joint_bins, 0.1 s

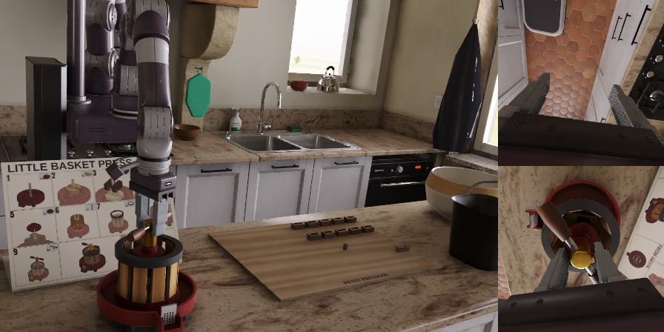R joints 101 39 27 80 0 35 -122, -25 -620 202, 1 1 -100, -36 93 1, 43. L joints 60 -10 29 120 0 41 -60, 189 414 360, 0 0 -100, 0 100 0, 94. Torso joints 997. Base. Camera -374 -1592 623, 49 83 -26, 87 -49 10

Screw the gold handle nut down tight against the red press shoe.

128 128 128 128 128 127 128 116 128 128 128 128 128 128 128 255 128 128 128 128
